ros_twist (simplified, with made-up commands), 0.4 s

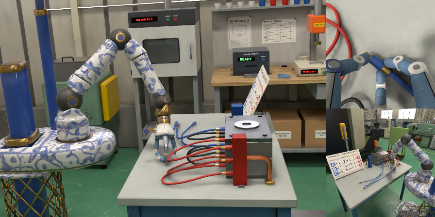R 457 -75 859, 3 -51 -86, -7 86 -51, 23, tips 0 -29 146, 13 8 145, -13 8 145. Base. Camera 535 -1761 1525, -4 97 -26, 100 3 -6

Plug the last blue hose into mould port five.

twist: {linear: {x: 0.003, y: 0.006, z: 0.007}, angular: {x: -0.68, y: -0.05, z: 0.01}}
gripper: {position: 0.002}
thumb: {thumb_x: 0.000, thumb_y: 0.004, thumb_z: 0.000}
index: {index_x: -0.003, index_y: -0.003, index_z: -0.001}
middle: {middle_x: 0.003, middle_y: -0.001, middle_z: 0.000}
cmd_vel: {linear: {x: 0.000, y: 0.000}, angular: {z: 0.000}}
